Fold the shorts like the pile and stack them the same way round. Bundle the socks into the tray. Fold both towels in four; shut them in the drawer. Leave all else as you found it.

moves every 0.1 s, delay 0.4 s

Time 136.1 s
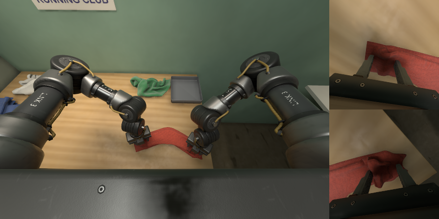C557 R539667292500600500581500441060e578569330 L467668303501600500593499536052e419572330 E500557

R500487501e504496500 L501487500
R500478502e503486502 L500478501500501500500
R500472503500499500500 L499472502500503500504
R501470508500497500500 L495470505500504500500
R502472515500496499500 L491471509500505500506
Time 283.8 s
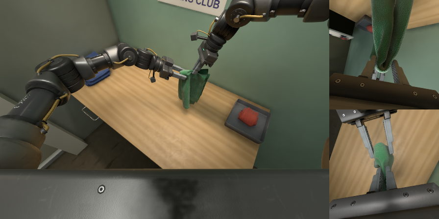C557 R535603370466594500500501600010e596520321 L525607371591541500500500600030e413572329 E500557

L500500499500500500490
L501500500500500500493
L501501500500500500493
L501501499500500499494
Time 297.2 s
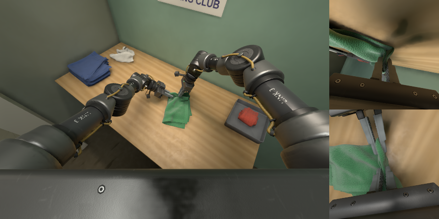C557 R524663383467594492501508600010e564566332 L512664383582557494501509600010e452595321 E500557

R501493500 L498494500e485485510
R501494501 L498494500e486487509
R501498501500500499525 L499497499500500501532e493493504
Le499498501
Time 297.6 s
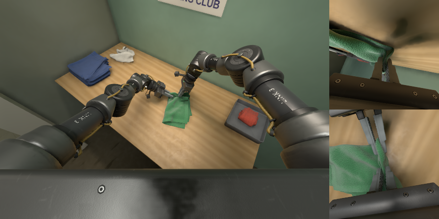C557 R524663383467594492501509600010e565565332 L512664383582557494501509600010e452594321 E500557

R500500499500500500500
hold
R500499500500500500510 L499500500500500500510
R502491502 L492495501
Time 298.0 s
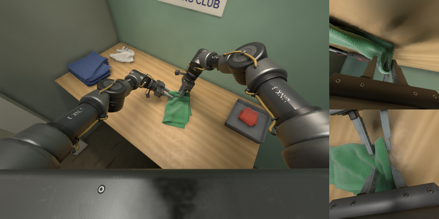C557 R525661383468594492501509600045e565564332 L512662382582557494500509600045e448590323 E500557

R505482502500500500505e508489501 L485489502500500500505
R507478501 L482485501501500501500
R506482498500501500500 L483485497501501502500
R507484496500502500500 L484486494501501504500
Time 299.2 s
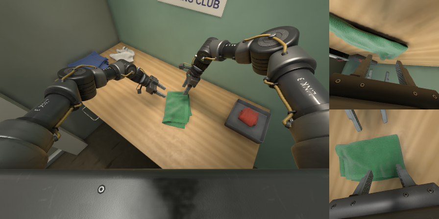C557 R531647380468595495506507600060e580551331 L498651379575566496501505600060e417578328 E500557

R512492489501502500500 L481491485501501506500
R513493490500503500500 L481490486502500506500
R513493490500503499500 L481491486502500507500
R512493490500502499500 L482491487502501507500
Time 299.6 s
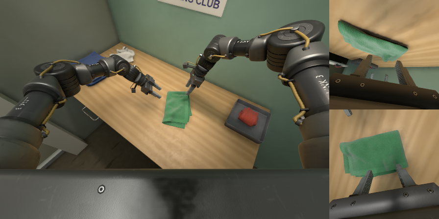C557 R535643376469595497509506599060e588547329 L490646373568574497500503600060e406572327 E500557

R513492490500503499500 L481492488501502507500
R514493490500504498500 L480491489501503508500
R514493491499504497500 L480491490501504509500
R515494491498504497500 L480491490502504509500e492479498
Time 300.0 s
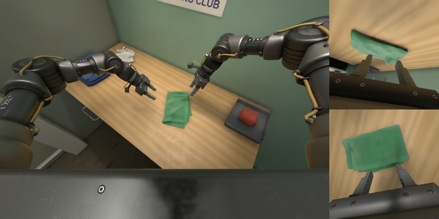C557 R541639372469595499513505599060e596544327 L483642367560580500500500600060e398567325 E500557

R515494491498505497500 L480492491502504508500e493480499
R517494491499505496500 L479492491502504508500
R517494491499505496500 L478492492501504509500
R518495491498505496500 L479493491501504509500
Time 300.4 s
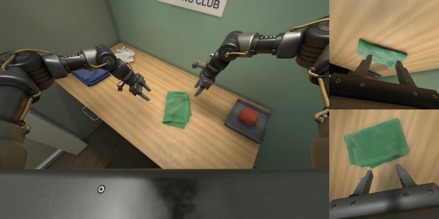C557 R546636368472596500518505598060e601541324 L475638363551586499504498600060e393560324 E500557

R518495492499505497500 L479493492501504509500
R518495492499505497500 L478493492502504509500
R518496492499505497500 L478493493502504508500
R515497493498504497500 L482495494501503507500
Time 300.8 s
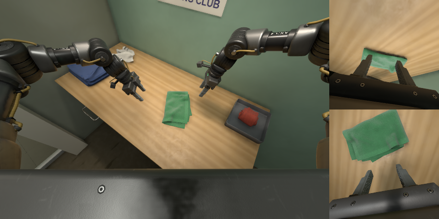C557 R553633364477597500525506597060e606538322 L466634359541591499510497599060e391553323 E500557

R511498495499503497500 L487497496501502505500
R506499497 L493499498
L497501499500501501500
hold
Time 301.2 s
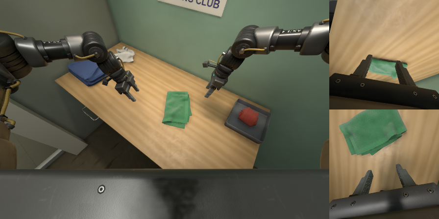C557 R560631361481598500532506594060e610536319 L457631356530595500516495599060e388548322 E500557

hold
hold
L505502498500503500500
L511503495501507501497
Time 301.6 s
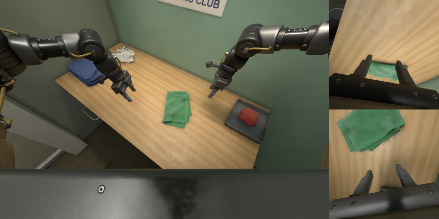C557 R562630360483599500534506594060e611535318 L455630355526596500518495598060e388547321 E500557

L519505492502512502500
L525506489502515503496
L528506488502516503500
L528507488502516504500e529496512
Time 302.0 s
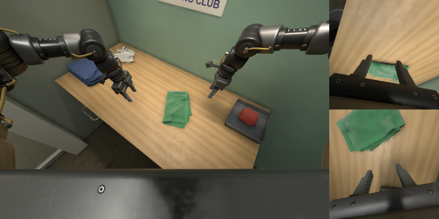C557 R562630360483599500534506594060e611535318 L457631355526597499522495597059e390547322 E500557

L526508489503516504500e530496511
L526508489503516503496
L526509489502516503500
L526510489502516503500
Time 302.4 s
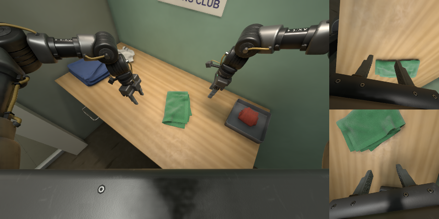C557 R562630360483599500534506594060e611535318 L467633350521598497543494590055e400546327 E500557

L525511490502516504500
L525511490502516503496
L525512490502516503500
L525512490503516503500
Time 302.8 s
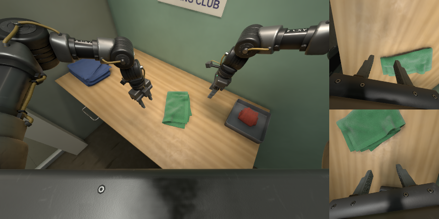C557 R562631360483599500534506594060e611535318 L478637346516599496562493578051e413547331 E500557

L524512490503516504500
L524512490503516503496
L524513490502516503500
L523514491502515503500e534503499
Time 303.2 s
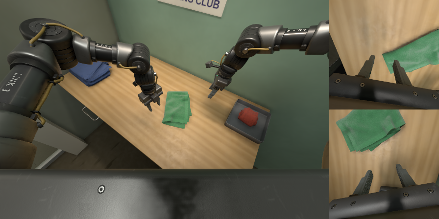C557 R562631360483599500534506594060e611535318 L488641342510599496579495561047e426548333 E500557

L522514491502515504500e536502498
L522513491503516503497
L522514491502517502500
L523515492501517501500
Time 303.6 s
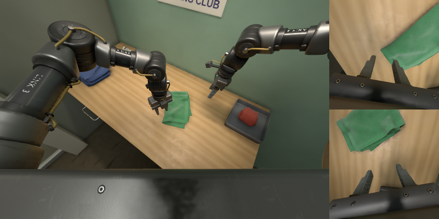C557 R562631360483599500534506594060e611535318 L497646338504600497591497542043e440550333 E500557

L521517492501517501500
L521517492501517500500
L521518492500518500500
L521520492500518500500
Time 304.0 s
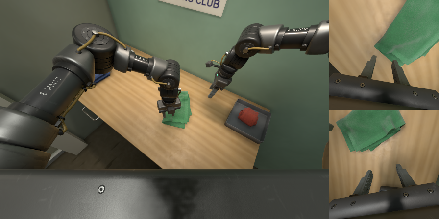C557 R562630360483599500534506594060e611535318 L506651335501600499598500520040e453552331 E500557

L521521492500518500500
L519521493501517499500e518520492
L515518494501514499500e512520493
L511513496500510500500e509517494
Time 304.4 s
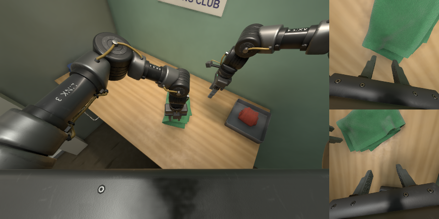C557 R562630360483599500534506594060e611535318 L515659331500600499600500495040e464557328 E500557

L506507498500505500500
L502504499
hold
hold
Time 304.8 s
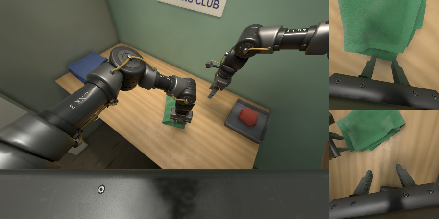C557 R562631360483599500534506594060e611535318 L521666329500600500597500475040e470564325 E500557

hold
hold
L500501500
L500505500
L500510500
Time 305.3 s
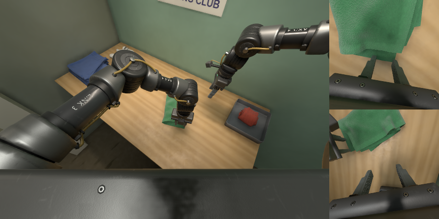C557 R562630360483599500534506594060e611535318 L522666329500600500596500473040e470565325 E500557

L500513500
L500512501
L500509501
L500506500
L500504500
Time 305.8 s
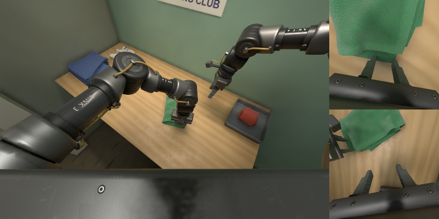C557 R562630360483599500534506594060e611535318 L522669329500600500596499473040e471567324 E500557

L500503500
hold
L500504500
hold
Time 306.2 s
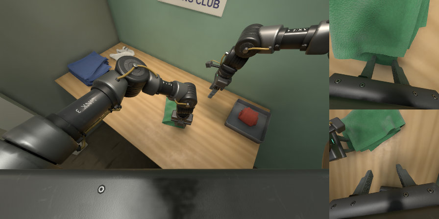C557 R562630360483599500534506594060e611535318 L522672329500600500596500474040e471569323 E500557

L500503500500500500493
L499503500
R500501501 L497503500500500500490
L496503501
L496504501500500500492
L496503501
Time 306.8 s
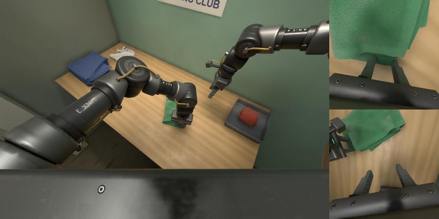C557 R562630360483599500534506594060e611535318 L522672329500600500596500474033e471569324 E500557

L496503501500500500495
L496504501
L496504501500500500494
L495503501
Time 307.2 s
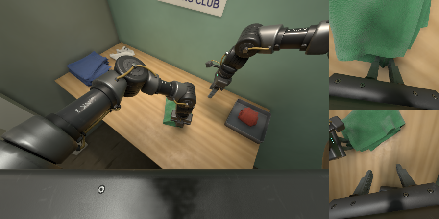C557 R562630360483599500534506594060e611535318 L521672330501600500596499474021e470569324 E500557

L495503501500500500497
L496504501
L496504501
L495503501
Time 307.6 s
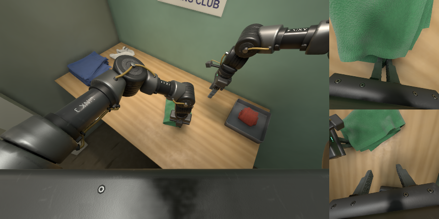C557 R562630360483599500534506594060e611535318 L520672330501600500596499474011e469569325 E500557

L495503501
hold
hold
L498504500
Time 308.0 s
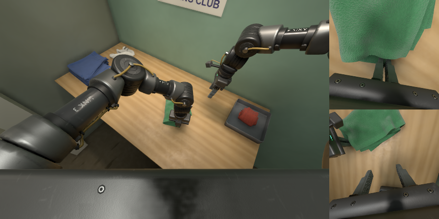C557 R562630360483599500534506594060e611535319 L519672330501600500596499473007e467568325 E500557

hold
hold
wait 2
L498499501499500501500
L497493502e497499501
